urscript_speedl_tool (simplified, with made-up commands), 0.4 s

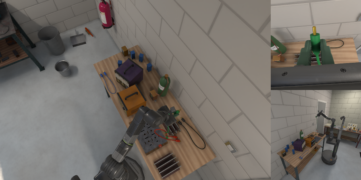R 229 1115 390, 67 64 37, 48 0 -88, 16. Base. Camera 1793, -2 90 44, 100 2 0

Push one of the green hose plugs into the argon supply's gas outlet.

speedl(in_tool([0.042, 0.023, -0.029, 0.00, 0.10, -0.01]), a=5)
rq_move(255)
set_base([0.000, 0.000, 0.000])
